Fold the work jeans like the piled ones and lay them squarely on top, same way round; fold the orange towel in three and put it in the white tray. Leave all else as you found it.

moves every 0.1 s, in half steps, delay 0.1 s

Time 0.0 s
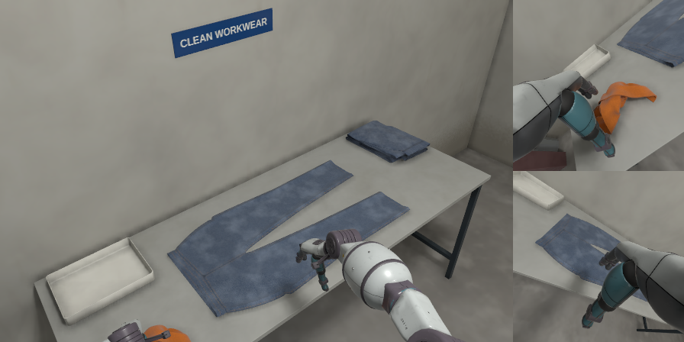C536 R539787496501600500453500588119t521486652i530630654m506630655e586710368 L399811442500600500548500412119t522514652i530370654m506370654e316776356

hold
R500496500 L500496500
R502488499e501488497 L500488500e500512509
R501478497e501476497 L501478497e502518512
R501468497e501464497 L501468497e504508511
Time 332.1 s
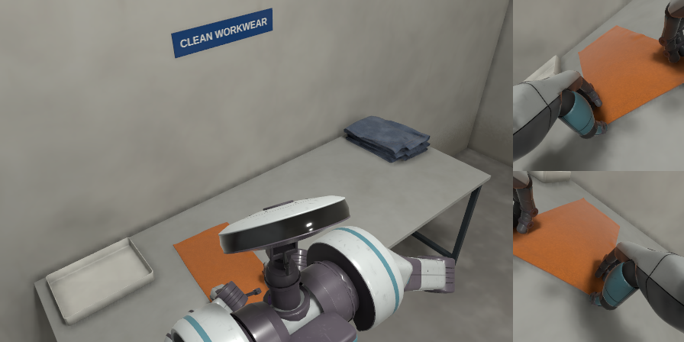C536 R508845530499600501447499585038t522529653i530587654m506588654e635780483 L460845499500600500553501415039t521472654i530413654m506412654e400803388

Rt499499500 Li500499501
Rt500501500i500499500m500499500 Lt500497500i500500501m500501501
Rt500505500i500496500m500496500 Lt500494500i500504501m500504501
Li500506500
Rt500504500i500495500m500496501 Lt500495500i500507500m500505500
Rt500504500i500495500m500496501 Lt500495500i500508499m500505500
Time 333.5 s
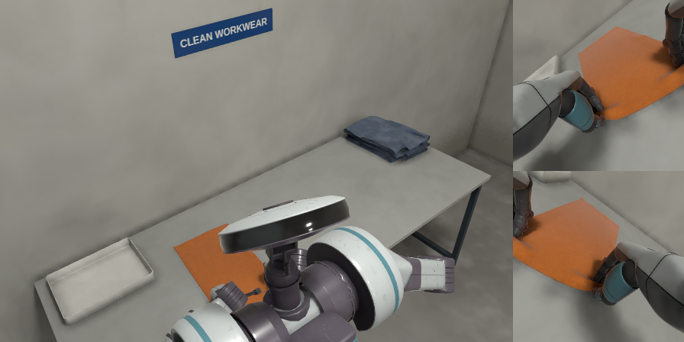C536 R508845530499600501447499585012t521541653i530573655m506574654e635780483 L460845499500600501553501415008t521457654i530429655m506428654e400803388

Rt500505500i500493500m500495500 Lt500493499i500502499m500505500
Rt500506500i500493500m500499500 Lt500497499m500506500
Rt500502499i500492499m500501500 Lm500506500
Rt500510497i500493497m500497499 L502506499m500506499
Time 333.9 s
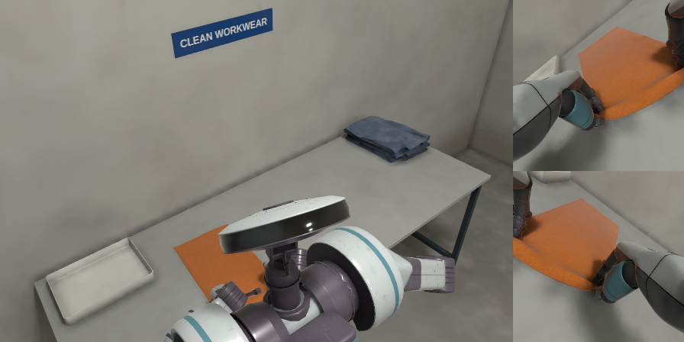C536 R508845530499600501447499585007t522542655i530567656m506571655e635780483 L460845499500600501553501415005t520456654i530429655m506433655e400803388

R502506499t501521493i499486494m501492497 Lt501491498i500505499m500502499
Rt503531488i499481491m501489496 Lt503480494i499512496m500504497
Rt503532488i498479491m501491497 Lt504470489i499518493m501507496
R500506500 Lt505467487i499520491m501509495
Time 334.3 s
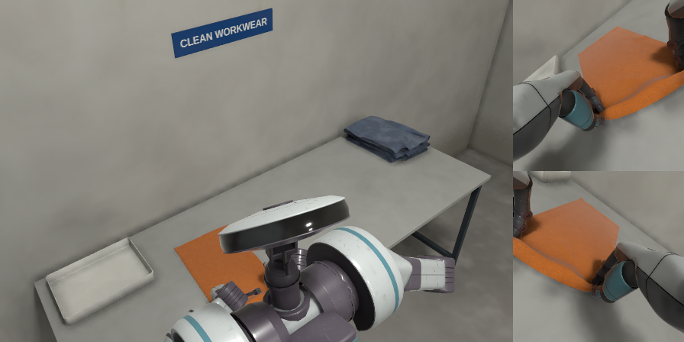C536 R508845530500600500447500585000t523545653i536563655m506567653e635780483 L460845499500600500553500415001t520455654i530431655m506436654e400804389

Rt502530488i491485493m500493497
R501506502
R501508502i493483492 L497506499
Ri500479491 L497508499
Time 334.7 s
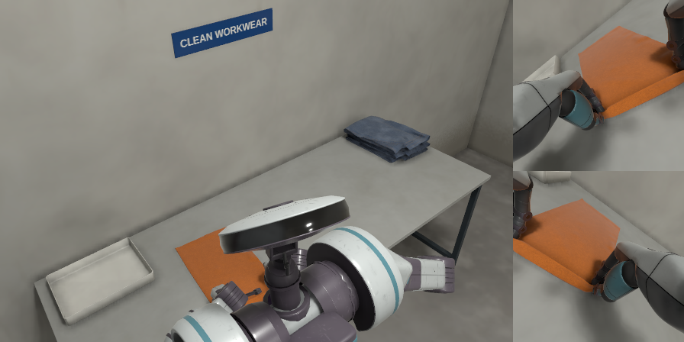C536 R508845530499600500447499585000t519547653i527565655m506566653e635780483 L461845499500600500553500415000t519453653i529434654m506436654e400804388

L497508499500498500500
R505508502t506530488m501493497
hold
hold
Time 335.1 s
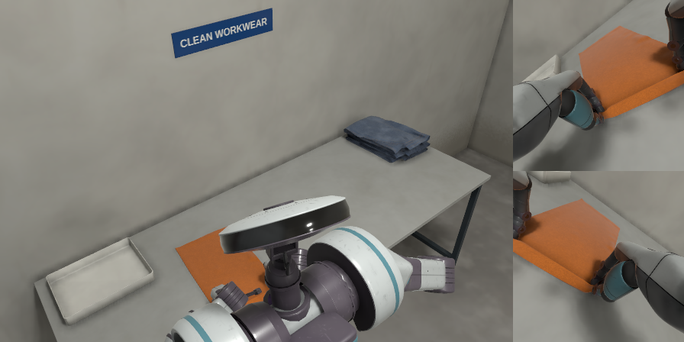C536 R508845530499600500447499585000t521546653i534562655m506566653e635780483 L461845499500600501553500415000t519453653i529434654m506436654e401804388

hold
L498506501
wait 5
R500504500 L497504499
R500502500 L498502501
R501496502 L498496501
R501490502 L496488502
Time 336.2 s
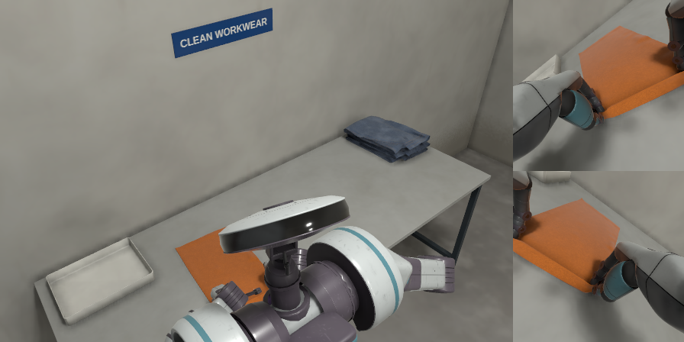C536 R508845530499600500447500585000t521546653i534562655m506566653e635780483 L460845499500600500553500415000t519453653i529434654m506436654e401804388

R499482503 L496480505
R498476505m500492497 L496476505
R496470509501500497500 L495472507498502501500
R495468512 L494468510
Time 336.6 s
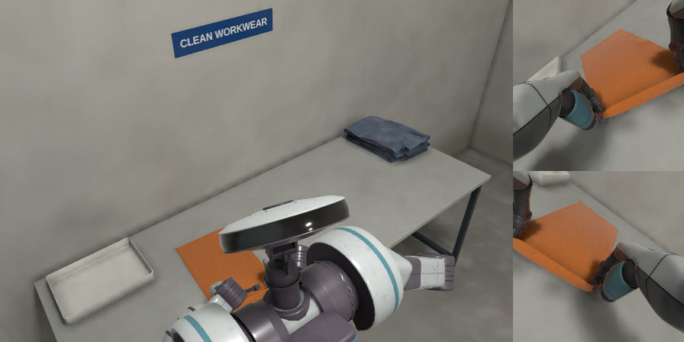C536 R508840531500600500447500585000t521546653i534562655m506566653e635779485 L460840501500600500553500415000t519453653i529434654m506436654e400803390

R492464515498500496500 L490464515497500499500
R490464519496500497500 L487464518496500497500e488484525
R484464525495500496500 L484462525495500496500e487480530
R481466528493500495500 L480464529493500495500
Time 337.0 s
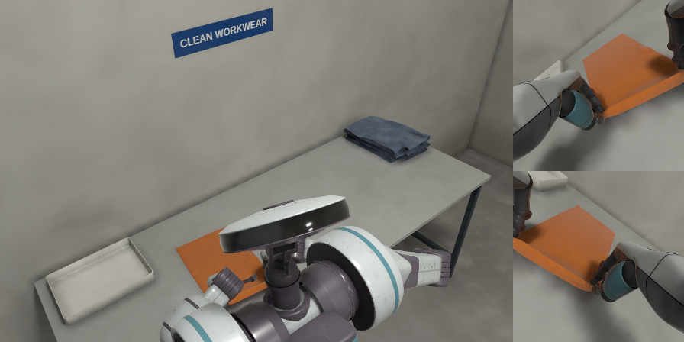C536 R506833534501600499447502585000t521546653i534562655m506565653e633778488 L458833504501600499553498415000t519453653i529434654m506436654e399801394

R480468534492500493500 L477470533493500495500
R479474537492500493500 L476474536493500495500
R477480537492500493500 L476478536492500493500
R476482540489500492500 L475480538489500492500
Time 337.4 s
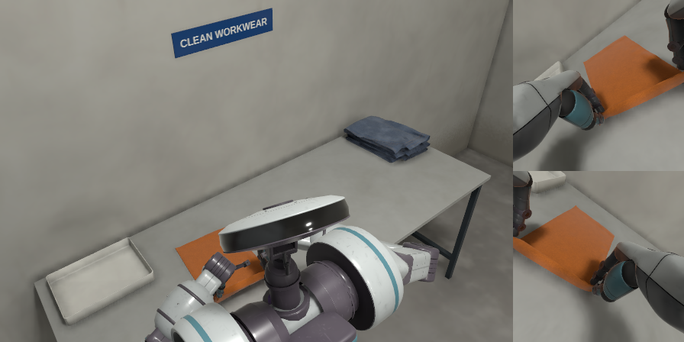C536 R501826542506600492448510585000t521546653i534562655m506565653e623780497 L453826511506600492553491416000t519453653i529434654m506436654e398797402

R475484541489500492500 L472484540489500492500
R474486544488498491500 L471488543488502491500e494478540
R474494544488498491500 L471494543488502491500e495478537
R472498545489500492500 L473498542489500492500i500517493e499482535
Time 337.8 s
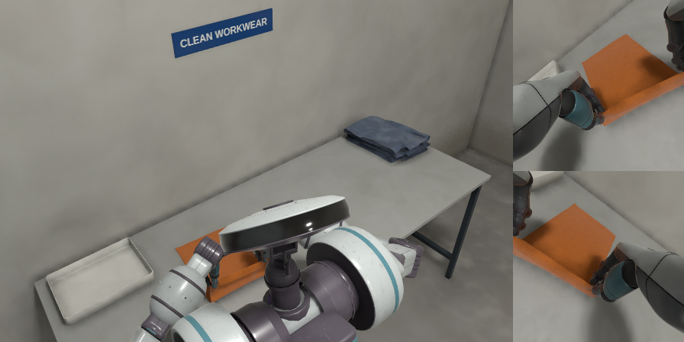C536 R496824551512598484448520583000t522546653i534562655m506565653e612782504 L448824520512598484551480417000t519453653i529434654m506436654e397793411

R474504544492500493500 L473504542492500493500
R475512541492500493500 L473512542492500493500
R475516541492500493500 L473518542492500493500
R473520542492500493500 L473522542492500493500
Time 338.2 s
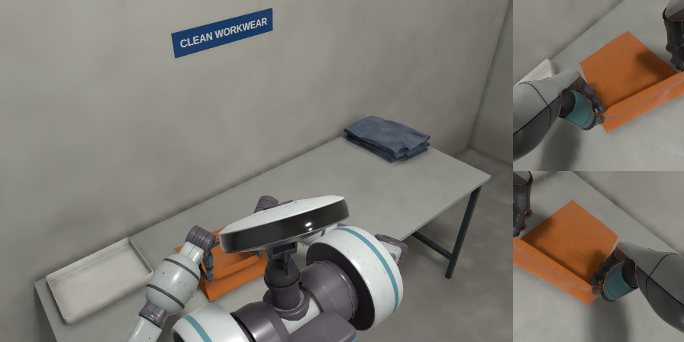C536 R490825559517596477449529581000t522546653i534562655m506565653e601784510 L442825528516596477550472418000t520453654i531434654m506436654e398790417

R475524538492500493500 L475526538492500493500
R478526535493500495500t503530488 L476526536493500495500
R480528531494500494500 L480528531493500495500
R482530530495500496500 L481532528495500496500
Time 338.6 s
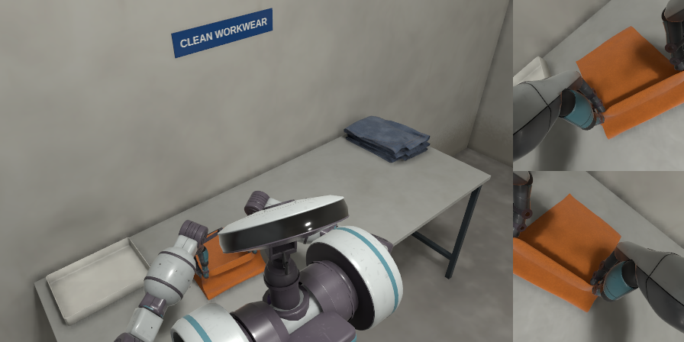C536 R486830566521593471451535579000t521547653i534562655m506565653e592785513 L438830535520594471549465420000t520453654i531434654m506436654e400789422

R484532525496500497500 L484534525496500497500
R488530520496500497500 L486532521496500497500
R490528515498500496500 L488530516
R492526514499500498500t503530487 L491528512499498498500
